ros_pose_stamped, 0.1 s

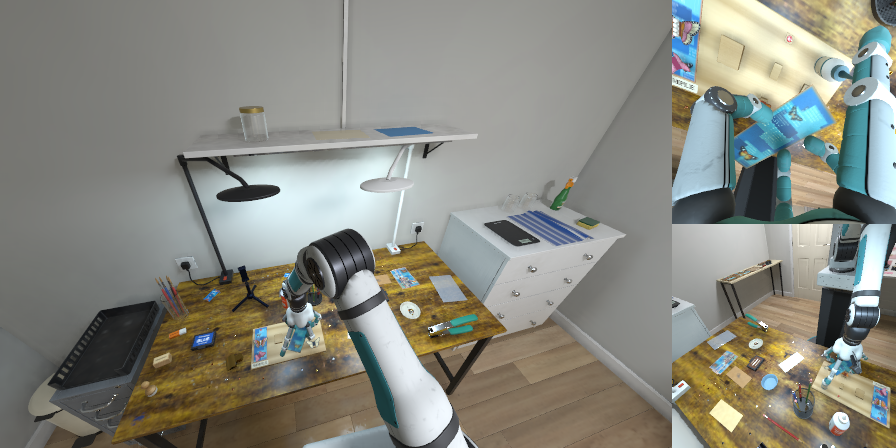R 551 207 100, 0 -2 -100, -42 -91 2, 50, tips 0 -33 135, 108 -35 134, 19 27 134, -20 27 135, -108 -35 134. Base. Camera 30 172 943, 82 -15 -56, -18 -98 0
pose: {position: {x: 0.5507, y: 0.2070, z: 0.1005}, orientation: {x: 0.976, y: -0.216, z: 0.001, w: 0.012}}
gripper: {position: 0.0504}
thumb: {thumb_x: 0.0000, thumb_y: -0.0334, thumb_z: 0.1351}
index: {index_x: 0.1075, index_y: -0.0351, index_z: 0.1341}
middle: {middle_x: 0.0191, middle_y: 0.0268, middle_z: 0.1342}
ring: {ring_x: -0.0197, ring_y: 0.0270, ring_z: 0.1351}
little: {little_x: -0.1077, little_y: -0.0350, little_z: 0.1339}
base: {forward: 0.0000, left: 0.0000, turn_left: 0.000}

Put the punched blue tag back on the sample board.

pose: {position: {x: 0.5760, y: 0.2627, z: 0.0797}, orientation: {x: 0.988, y: -0.151, z: 0.001, w: 0.004}}
gripper: {position: 0.0490}
thumb: {thumb_x: 0.0000, thumb_y: -0.0329, thumb_z: 0.1345}
index: {index_x: 0.1084, index_y: -0.0353, index_z: 0.1336}
middle: {middle_x: 0.0195, middle_y: 0.0262, middle_z: 0.1347}
ring: {ring_x: -0.0198, ring_y: 0.0262, ring_z: 0.1353}
little: {little_x: -0.1072, little_y: -0.0348, little_z: 0.1347}
base: {forward: 0.0000, left: 0.0001, turn_left: 0.000}
